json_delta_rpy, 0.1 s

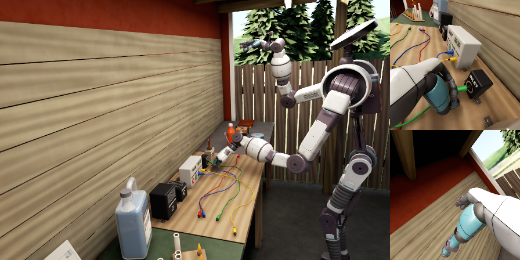R 746 -80 1610, 80 56 -20, 60 -76 25, 119, tips 21 -14 152, 30 130 154, 6 130 155. L 762 373 831, 65 4 -76, 21 -97 13, 0, tips 24 -44 134, 28 -66 136, 9 -54 83. Base. Camera -206 1795 1599, 59 -76 -28, -80 -60 -7

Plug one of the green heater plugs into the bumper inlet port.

{"left": {"position": {"x": 0.2, "y": 0.5, "z": -0.9}}}
